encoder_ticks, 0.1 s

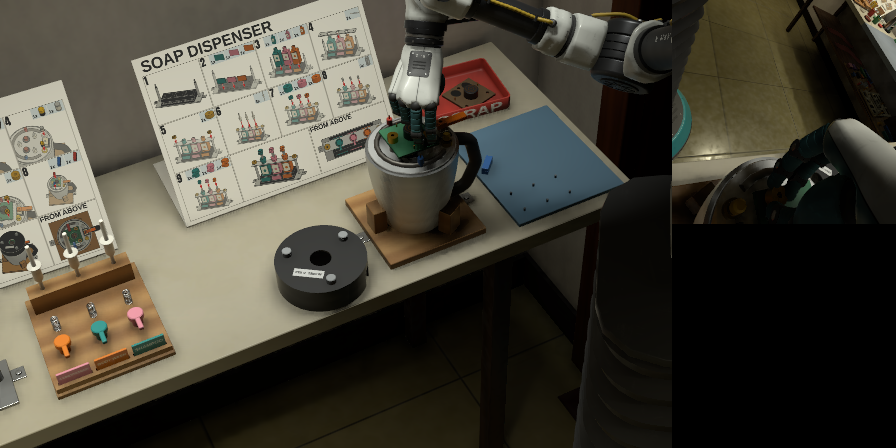R joints 20 44 98 83 -105 -67, 415 -350 1007, 0 -1 -100, 6 100 -1, 7, tips 14 37 123, 24 59 125, 6 58 124, -10 43 56, -22 42 51. Torso joints 452. Base. Camera 202 1001 2150, 19 -69 -70, -98 -20 -7
2271,2545,3162,2995,855,1284,7,14,37,123,24,59,125,6,58,124,-10,43,56,-22,42,51,452,0,0,2048

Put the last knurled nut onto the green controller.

2271,2545,3161,2994,856,1282,0,18,62,111,21,43,118,6,46,117,-11,44,55,-21,41,51,452,0,0,2048
